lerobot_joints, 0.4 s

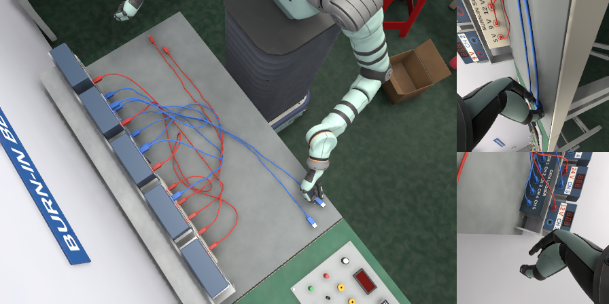R joints 17 38 -24 130 24 -97 18, 468 -269 151, 46 -64 -61, 81 58 0, 14, tips 12 21 104, 13 58 106, 6 36 63. L joints -21 23 18 113 -1 -57 6, 290 575 13, -6 79 -62, -100 -7 0, 4, tips 13 -27 105, 13 -52 105, 5 -36 62. Torso joints 279. Base. Camera 607 510 1094, -16 -20 -97, -81 58 1
{"right_j1.pos": 16.7, "right_j2.pos": 38.3, "right_j3.pos": -23.8, "right_j4.pos": 130.4, "right_j5.pos": 24.0, "right_j6.pos": -97.4, "right_j7.pos": 17.8, "right_grip.pos": 17, "right_thumb_x.pos": 12.4, "right_thumb_y.pos": 20.8, "right_thumb_z.pos": 104.1, "right_index_x.pos": 12.5, "right_index_y.pos": 57.9, "right_index_z.pos": 105.6, "right_middle_x.pos": 5.5, "right_middle_y.pos": 36.3, "right_middle_z.pos": 62.5, "left_j1.pos": -21.1, "left_j2.pos": 23.1, "left_j3.pos": 17.8, "left_j4.pos": 112.8, "left_j5.pos": -1.1, "left_j6.pos": -57.2, "left_j7.pos": 5.8, "left_grip.pos": 5, "left_thumb_x.pos": 12.7, "left_thumb_y.pos": -27.2, "left_thumb_z.pos": 104.6, "left_index_x.pos": 13.2, "left_index_y.pos": -51.7, "left_index_z.pos": 105.2, "left_middle_x.pos": 5.5, "left_middle_y.pos": -36.2, "left_middle_z.pos": 62.2, "t1.pos": 279.2, "forward.pos": 0.0, "left.pos": 0.0, "turn_left.pos": 0.0}

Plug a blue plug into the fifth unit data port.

{"right_j1.pos": 16.7, "right_j2.pos": 38.3, "right_j3.pos": -23.7, "right_j4.pos": 130.5, "right_j5.pos": 24.1, "right_j6.pos": -97.6, "right_j7.pos": 17.7, "right_grip.pos": 17, "right_thumb_x.pos": 12.5, "right_thumb_y.pos": 21.3, "right_thumb_z.pos": 104.1, "right_index_x.pos": 12.5, "right_index_y.pos": 57.8, "right_index_z.pos": 104.7, "right_middle_x.pos": 5.6, "right_middle_y.pos": 36.2, "right_middle_z.pos": 62.2, "left_j1.pos": -22.2, "left_j2.pos": 25.7, "left_j3.pos": 20.4, "left_j4.pos": 124.0, "left_j5.pos": 8.8, "left_j6.pos": -63.5, "left_j7.pos": 5.2, "left_grip.pos": 0, "left_thumb_x.pos": 13.8, "left_thumb_y.pos": -37.6, "left_thumb_z.pos": 101.5, "left_index_x.pos": 14.1, "left_index_y.pos": -43.4, "left_index_z.pos": 102.4, "left_middle_x.pos": 5.5, "left_middle_y.pos": -36.3, "left_middle_z.pos": 58.0, "t1.pos": 278.6, "forward.pos": -0.1, "left.pos": 0.0, "turn_left.pos": 0.0}
